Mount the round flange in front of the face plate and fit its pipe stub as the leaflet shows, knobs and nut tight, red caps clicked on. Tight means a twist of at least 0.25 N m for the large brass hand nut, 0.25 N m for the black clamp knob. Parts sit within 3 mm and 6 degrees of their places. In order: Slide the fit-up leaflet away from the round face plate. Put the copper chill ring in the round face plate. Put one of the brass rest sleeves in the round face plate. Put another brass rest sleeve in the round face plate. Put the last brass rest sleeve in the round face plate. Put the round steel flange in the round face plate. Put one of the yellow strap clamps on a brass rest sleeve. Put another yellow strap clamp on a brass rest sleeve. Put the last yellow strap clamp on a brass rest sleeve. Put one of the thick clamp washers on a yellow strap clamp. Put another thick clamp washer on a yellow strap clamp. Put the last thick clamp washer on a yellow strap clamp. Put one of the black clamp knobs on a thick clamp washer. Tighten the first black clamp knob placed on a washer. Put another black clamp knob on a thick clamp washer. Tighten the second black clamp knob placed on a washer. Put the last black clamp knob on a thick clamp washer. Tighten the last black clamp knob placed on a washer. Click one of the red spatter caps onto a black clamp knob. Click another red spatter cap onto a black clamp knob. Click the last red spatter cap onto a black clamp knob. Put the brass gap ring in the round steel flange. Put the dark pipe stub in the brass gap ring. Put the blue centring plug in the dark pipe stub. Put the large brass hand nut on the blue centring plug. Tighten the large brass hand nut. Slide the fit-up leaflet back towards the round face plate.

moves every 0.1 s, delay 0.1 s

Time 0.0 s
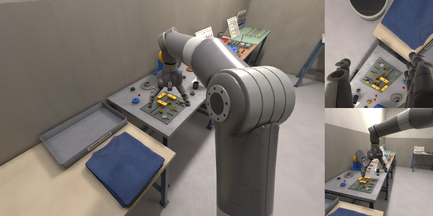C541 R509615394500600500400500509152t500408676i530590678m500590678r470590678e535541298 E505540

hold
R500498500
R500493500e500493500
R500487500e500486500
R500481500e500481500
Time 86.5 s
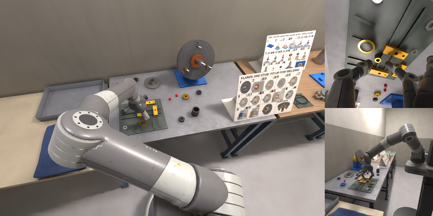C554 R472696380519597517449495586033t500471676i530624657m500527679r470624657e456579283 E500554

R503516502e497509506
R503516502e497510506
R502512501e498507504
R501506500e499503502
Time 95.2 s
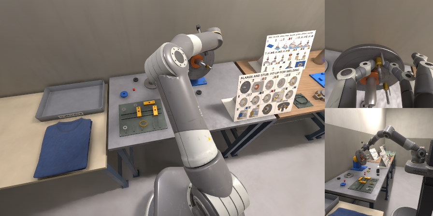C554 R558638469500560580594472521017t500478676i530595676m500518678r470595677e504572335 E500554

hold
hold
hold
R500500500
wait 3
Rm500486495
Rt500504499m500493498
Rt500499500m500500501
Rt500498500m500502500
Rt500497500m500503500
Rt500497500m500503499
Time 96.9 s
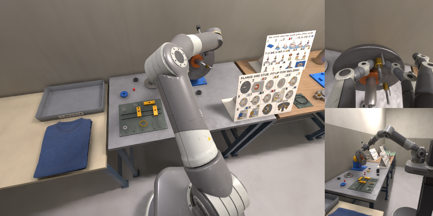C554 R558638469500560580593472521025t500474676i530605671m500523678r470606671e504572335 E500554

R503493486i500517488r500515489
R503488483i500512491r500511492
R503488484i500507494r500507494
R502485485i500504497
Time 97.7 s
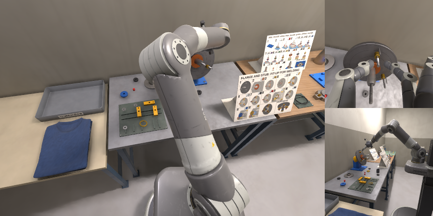C554 R559625453500560580593472521025t500474676i530623659m500523678r470624657e502557321 E500554

R500487459i500503497
R502487461
R502487468
R501490479
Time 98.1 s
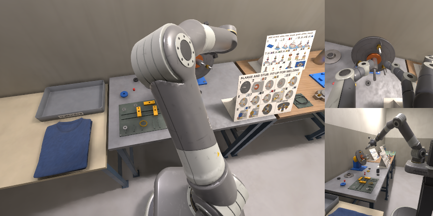C554 R559619436500560580594472521025t500474676i530622660m500523678r470624657e502546307 E500554

R501494488
R501497494i500504496
R500499498
hold
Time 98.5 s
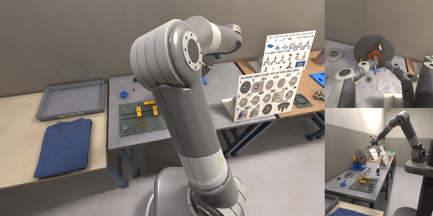C554 R560617433500560580593472521025t500474676i530622660m500523678r470624657e503543303 E500554

hold
Ri500503497
Rt500496502i500501499m500504501r500499502
Rt500480506i500493505m500522505r500490508
Rt500459506i500486510m500539504r500478515
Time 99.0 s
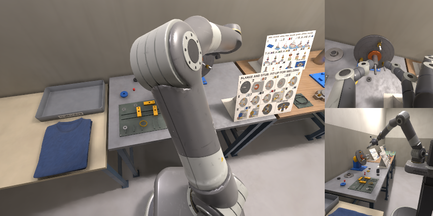C554 R560617433500560580593472521038t500469678i530618663m500530681r470621660e503543303 E500554

Rt500444500i500477513m500554499r500471517
Rt500451495i500484509m500542496r500477513
Rt500470494i500491504m500525496
Rt500484495i500493502m500513497r500494503
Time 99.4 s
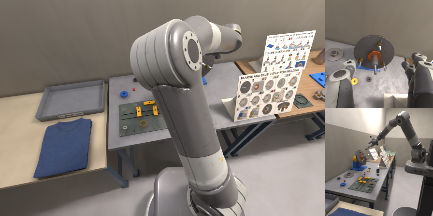C554 R560617433500560580593472522147t500414679i530596677m500584680r470593677e503543303 E500554

Rt500493497m500507498
hold
Rt500499499 B504500501
B515500504
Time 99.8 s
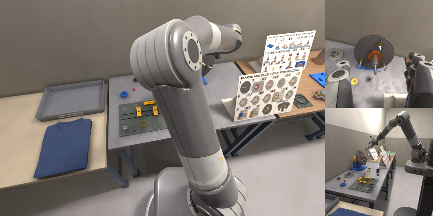C554 R560617433500560580593472521152t500408676i530590678m500590678r470591678e503543304 E500554

B530500507
B543500508
B552500510
B556500512
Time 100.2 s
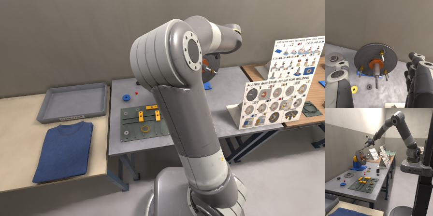C554 R560617433500560580593472521152t500407676i530590678m500591678r470591678e503543303 E500554

B555500513
B551500514
B542500512
B530500509
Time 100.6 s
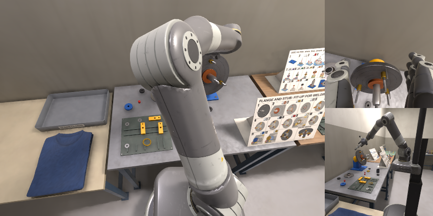C554 R560618433500561580593472522152t500407676i530590678m500591678r470591678e503543303 E500554

B516500505
hold
hold
hold
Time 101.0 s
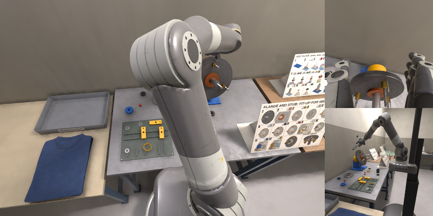C554 R560617433500561580593472521152t500407676i530590678m500591678r470591678e503543304 E500554

hold
hold
hold
hold
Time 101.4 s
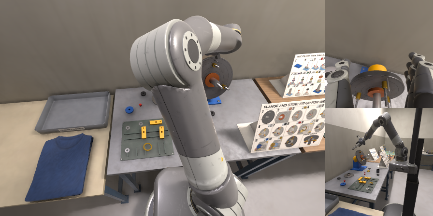C554 R560617433500560580593472521152t500407676i530590678m500591678r470591678e503543303 E500554

hold
hold
R500499499t500501500i500499500m500499500r500499500
R497497496t500509500i500491500m500491500r500491500
R493496494499501501500t500512500i500488500m500488500r500488500
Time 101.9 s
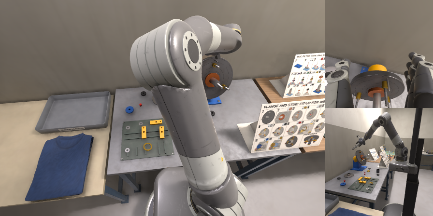C554 R559617432500560580593472521152t500409676i530589678m500589678r470589678e503543302 E500554

R483499497496502502500t500511499i500489499m500489499r500489499
R472503501494502503500t500508499i500489499m500490499r500489499
R463509505491503505500t500507500i500489500m500489500r500488500
R457514506489505507500t500506500i500488500m500488500r500487500e470522508
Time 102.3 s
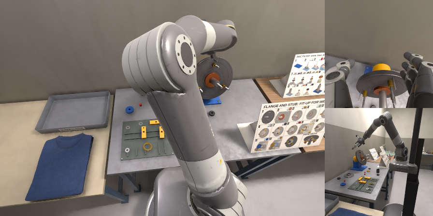C554 R550617431500566576595477520128t500422676i530572678m500573678r470573678e497545301 E500554

R455520506487507507500t500507500i500487500m500488500r500487500e468528512
R456524503485508508500t500508499i500488500m500488500r500488500e472529514
R461528499483509509500t500508499i500488500m500488500r500487500
R466531495482510509500t500509499i500488500m500488500r500487500
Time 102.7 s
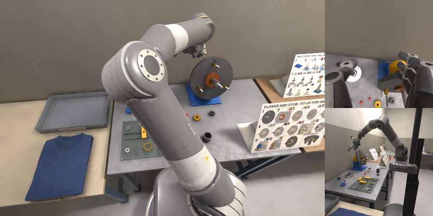C554 R533625433499578563598490514108t500429676i530559678m500560678r470559678e486555305 E500554

R471535491482511508500t500510500i500488500m500488500r500488500
R475539488481512507500t500511500i500488500m500488500r500488500
R480541486482512507500t500512500i500488500m500488500r500488500
R485543485483512506500t500511500i500489500m500488500r500490500e495525519
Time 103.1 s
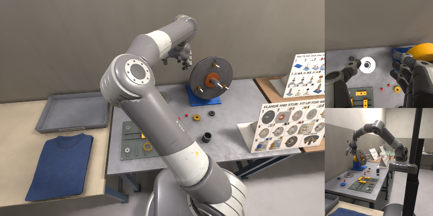C554 R518644428498593536600505495079t500441676i530543678m500544678r470542678e480568314 E500554

R487544485485511504500t500512500i500495500m500495500r500495500e495526518
R488545486486510503500t500512500i500496500m500495500r500497500e496525517
R489546488487509503500t500512500i500498500e497527517
R491547490489508502500t500503500i500499500m500499500r500499500
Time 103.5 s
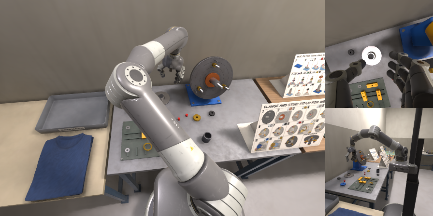C554 R512664421496599515597507476057t500455676i530535678m500535678r470535678e478580322 E500554

R491547493492506501500t500502500i500498500m500497500r500497500
R491544495494504501500t500503500i500499500m500499500r500499500
R493538497496503501500t500505500
R497530499t500505500m500501500r500501500
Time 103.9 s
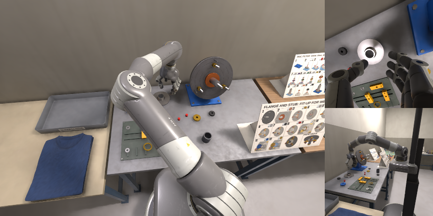C554 R508684417495600503594505467050t500459676i530533678m500533678r470533678e477591327 E500554

R499521500t500501500m500500499r500500501
R499513500500500500500t500504499i500498500m500498500r500498500
R500506500t500502500i500501500m500501500r500501500
Ri500501500
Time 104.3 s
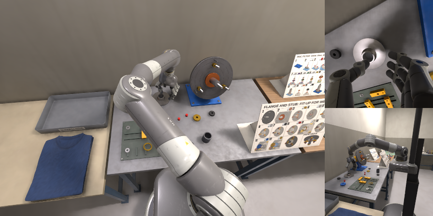C554 R507692417495600502594505466046t500463676i530533678m500532678r470532678e476595328 E500554

Rr500501500
hold
hold
R499508500
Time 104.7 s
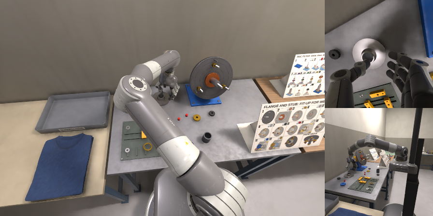C554 R508693417495600502594505466047t500464676i530534678m500534678r470534678e476595328 E500554

R499517499e497513502
R500521500
R500520500
R500517500
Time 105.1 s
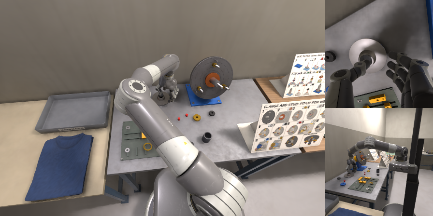C554 R507701417495600502594505466047t500464676i530534678m500534678r470534678e476600329 E500554

R500513499
R500507500
R500502500
hold
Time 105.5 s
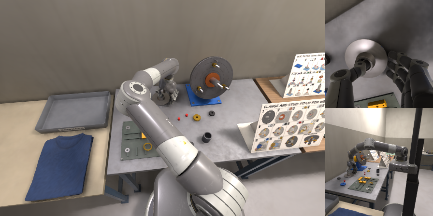C554 R507704417495600502594505466047t500464676i530534678m500534678r470534678e475602330 E500554

hold
Rt500504500i500496500m500496500r500496500
Rt500505500i500495500r500495500
Rt500505500i500495500m500495500r500495500
Rt500501500i500495500m500495500r500495500
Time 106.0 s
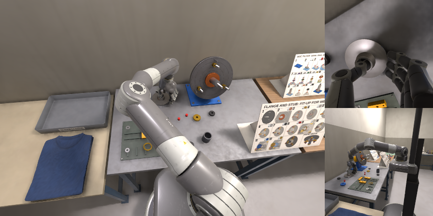C554 R507704417495600502594505466040t500467676i530529678m500531678r470529678e475602330 E500554

Rt500499500i500495500m500501500r500495500
Ri500495500m500501500r500495500
Ri500495500r500495500
Ri500495500r500495500
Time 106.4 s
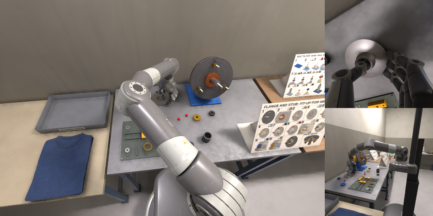C554 R507704417495600502594505466042t500466676i530525678m500531678r470524678e475602330 E500554

Ri500501500r500495500
Ri500501500r500495500
Rt500506499i500496499m500497500r500498499
hold
Ri500495499m500497499r500497498
Rt500506498i500495499m500497499r500495498
Rt500507498
Rt500508498i500495499r500494499
Ri500494499m500497500
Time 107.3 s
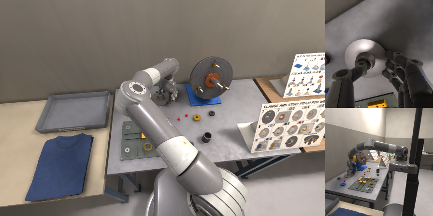C554 R507704417496600502594504466037t500468676i530523678m500528678r470521678e475602330 E500554

Rt500509497r500493498
Rt500510497i500493498m500497499
Rt500511497m500496499r500492497
hold
Rt500513496i500492497r500491497
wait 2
Rt500515496i500491497m500495499r500490497
hold
Rt500516495i500490497r500489496
hold
Rt500518495i500489497m500494499r500488496
hold
Rt500519494i500488497
Rt500520493i500488496m500493498r500487495
hold
Rt500521493i500487496m500492498r500486495
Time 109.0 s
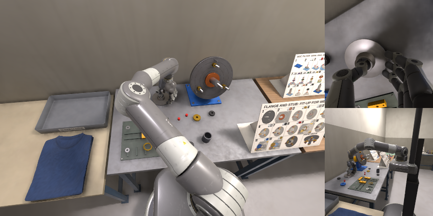C554 R507704417497600502594504466035t500469676i530522678m500527677r470521678e475602330 E500554

hold
Rt500522492i500486495r500485494
hold
Rt500524491i500485495m500491498r500484494
hold
Rt500525491i500484495m500490498r500483494
hold
Rt500527490i500484494m500489497r500482493
hold
Rt500528489i500483494
R498501501
R488500503t500529488i500482493m500488496r500481492
R477500506
R471500507t500529488i500482494m500486496r500482493
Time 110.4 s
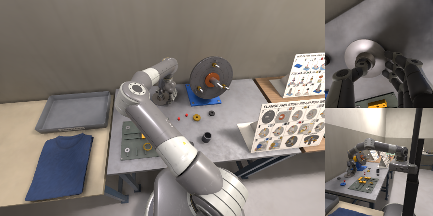C554 R504704418497600501594503465034t500470675i530523678m500528677r470522679e474603329 E500554

R474500506
R484500504501500505500
R494499502503500508500
R500499500504500511500e505489502
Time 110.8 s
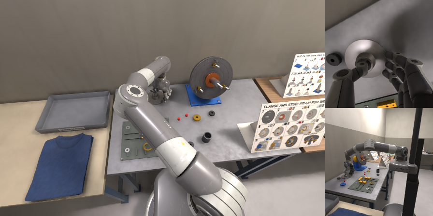C554 R497704420495600502594505466034t500470675i530523679m500528677r470522679e474603329 E500554

R502498499504500513500
R502498499504500514500
R502498499505500514500
R501498500505500513500
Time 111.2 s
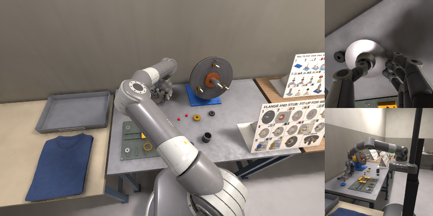C554 R498703420481598507592520466034t500470675i530523679m500528677r470522679e477598330 E500554

R500499500504500511500
R493499503502500508500
R485500505
R482500507
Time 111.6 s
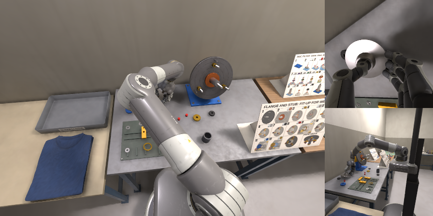C554 R496703420471595511589531467034t500470675i530523679m500528677r470522679e479596331 E500554

R484500506500500502500
R489500504500499500500
R493500503500500499500
R495501502499500498500
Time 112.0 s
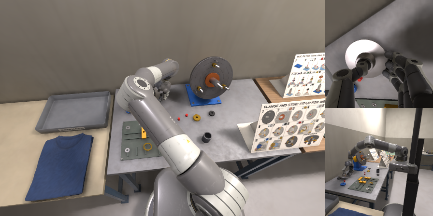C554 R491703422473596510590528467034t500470675i530523679m500528677r470522679e477597330 E500554

R496501501499500497500
hold
R499500501
hold
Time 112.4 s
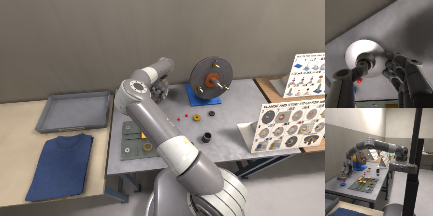C554 R490703422480598508592521466034t500470675i530523679m500528677r470522679e476600329 E500554

hold
Rt500515495i500491497m500492498r500490497
Rt500501500i500499500m500499500r500499500
Rt500498500i500502500m500502500r500502500
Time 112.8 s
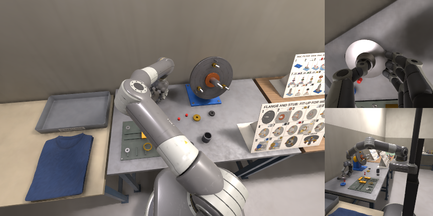C554 R490703423480598508592522466035t500469675i530523679m500528677r470522679e476600330 E500554

Rt500498500i500503500m500503500r500503500
Rt500497500i500504500m500504500r500504500
Rt500495500i500509500m500506500r500509499
R501501500t500497500i500511499m500506500r500509499
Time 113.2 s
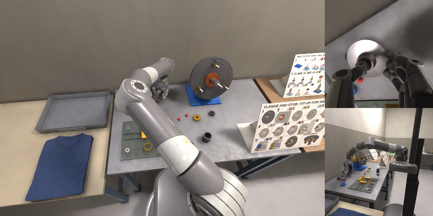C554 R489703423478597508591524467041t500467676i530526679m500531677r470526679e476599330 E500554

Rm500505500r500506499
Ri500502500m500500501
Ri500499500m500497500
R502495499m500497500
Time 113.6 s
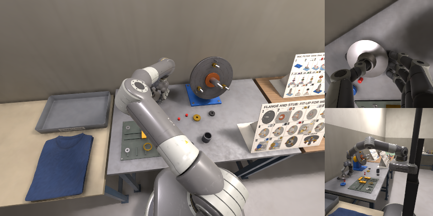C554 R490703423477597508591524467049t500464676i530535678m500536678r470533678e476599330 E500554

R503487499m500498500
R503484499500497499500e500493498
R500488500501492498500e500495498
R495492502503484497500e501494499
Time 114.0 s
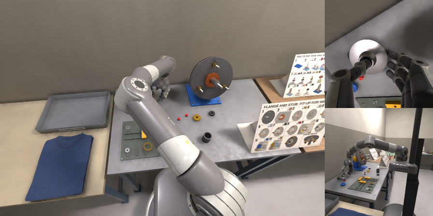C554 R491698422478597508592523470046t500464676i530534678m500534678r470534678e476596329 E500554

R493493503505475496500e503493500
R493494502505468495500e504492500
R493494502505465495500e504494501
R493494503505465495500
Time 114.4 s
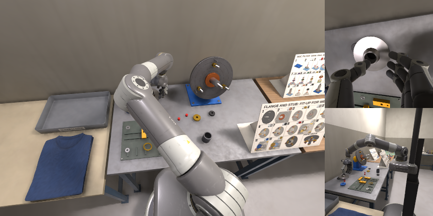C554 R488696423481598507598519504046t500464676i530534678m500533678r470534678e477594329 E500554

R494495503505465494500
R494495502505464494500
R493495502504464495500
R493495503503466496500
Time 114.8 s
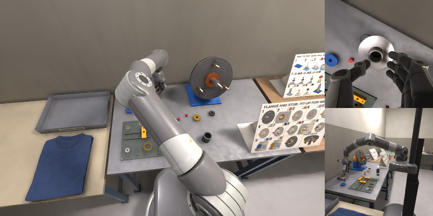C554 R485693424486599505578507563046t500464676i530534678m500533678r470534678e480589329 E500554

R493495503503468496500e503498502
R493495503503473496500
R493497502502480497500
R496500502501487498500
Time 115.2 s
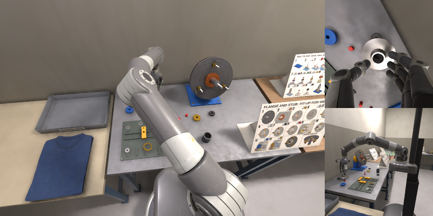C554 R482691426490599504542500591046t500464676i530534678m500533678r470534678e482589330 E500554

R499506501500494499500
R499507500
R500504500
hold
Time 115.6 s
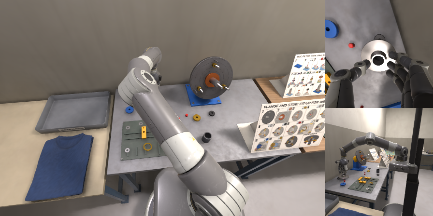C554 R481693426491600504534499594046t500464676i530534678m500533678r470534678e482590331 E500554

hold
hold
hold
Rt500491500i500508500m500509500r500509500
Rt500483500i500517500m500517500r500517500
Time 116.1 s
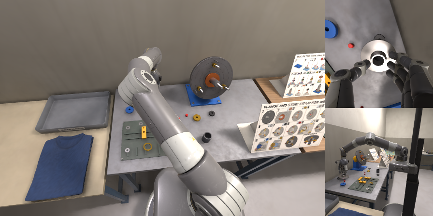C554 R481693426491600504535499594046t500464676i530534678m500534678r470534678e482590331 E500554

Rt500476500i500524500m500524500r500524500
Rt500473500i500526500m500526500r500526500
Rt500473500i500525500m500527500r500527500
Rt500475500i500525500m500520500r500520500
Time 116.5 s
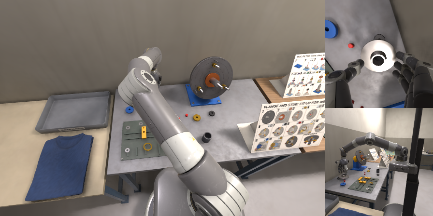C554 R481693426491600504535499594100t500438676i530562679m500562679r470562679e482590331 E500554

Ri500516499m500516499r500516499
Rt500489499
Rt500493500
Ri500501500m500502500
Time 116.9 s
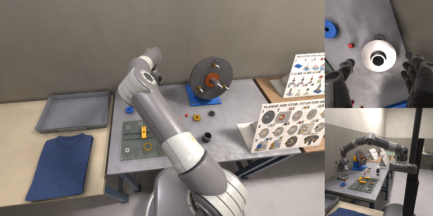C554 R481693426491600504535499594140t500418676i530581678m500581678r470581678e482590331 E500554

Rt500498500r500501500
hold
hold
hold
R499508500
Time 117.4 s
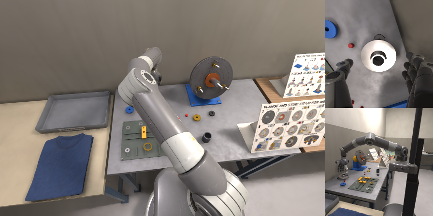C554 R481693426491600504535499594144t500415676i530582678m500582678r470583678e482590331 E500554

R498518500501500500500
R498523500502500500500
R499522500
R499518500501500500500
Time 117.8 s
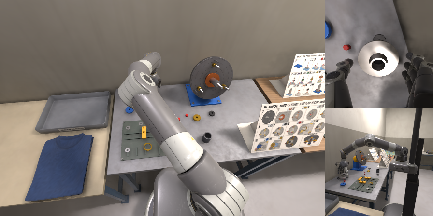C554 R480702426491599506534498594144t500415676i530582678m500582678r470583678e481594332 E500554

R500514500
R500507500
hold
hold
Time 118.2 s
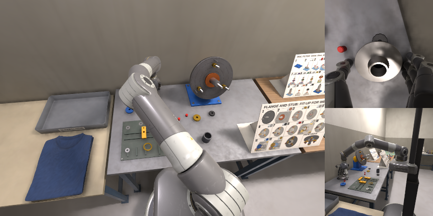C554 R480706426491599506534497594144t500415676i530582678m500582678r470583678e481596332 E500554

hold
Rt500505499i500496500m500496500r500495500
R500500500i500495500m500495500r500494500
Rt500504500i500495500m500495500r500494500
Rt500503500i500495500m500495500r500495500
Ri500495500m500495500r500495500
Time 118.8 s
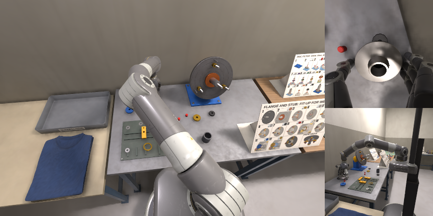C554 R480706426491599506534497594132t500420676i530576678m500576678r470575678e481596332 E500554

Rt500503500i500495500m500495500r500495500
Rt500503500i500495500m500495500r500494500
Rt500504500i500495500m500499500r500494500
Rt500499500i500495500r500494500
Ri500495500r500494500
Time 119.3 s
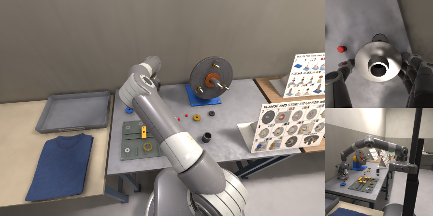C554 R480706426491599506534497594126t500423676i530569678m500573678r470568678e481596332 E500554

Ri500495500r500494500
Rt500503500i500499500r500499500
Rt500516502i500494501m500493501r500493501
Rt500529502i500487501m500486502r500487501
Rt500537501i500481501m500481502r500480501
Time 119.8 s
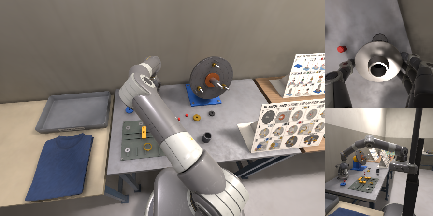C554 R480706426491599506535497594123t500426676i530566678m500572678r470564678e481596332 E500554

Ri500481501m500481502
Rt500537499i500479500m500479501r500479500
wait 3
R500493500
R500487500e498495496
R502482499501502501500
